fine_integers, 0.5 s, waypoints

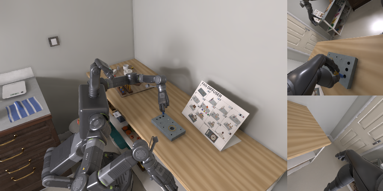R 301 -605 181, 0 0 -100, 70 -72 0, 96, tips 15 -12 123, 21 106 124, 4 106 125, -13 107 122, -28 104 102. L 523 -21 99, 16 -5 -98, 31 95 0, 5, tips 16 -36 124, 24 -55 125, 6 -57 125, -10 -42 56, -22 -42 51. Base. Camera 90 -1040 1033, 22 78 -59, 96 -28 -1
30076,-60483,18131,29075,11847,21,9600,1498,-1204,12306,2111,10565,12424,397,10633,12532,-1252,10669,12162,-2813,10437,10222,52331,-2095,9864,4668,29322,-406,533,1555,-3571,12371,2377,-5534,12522,567,-5673,12527,-1009,-4216,5622,-2197,-4206,5100,0,0,0

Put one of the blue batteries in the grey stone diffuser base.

29981,-60371,18226,29053,11842,45,9600,1492,-1200,12307,2112,10562,12425,393,10631,12533,-1256,10666,12164,-2816,10434,10224,52365,-2053,8464,4587,28671,-507,0,1613,-4537,12065,2272,-5082,12368,603,-5183,12279,-1009,-4316,5522,-2160,-4207,5086,2,17,3
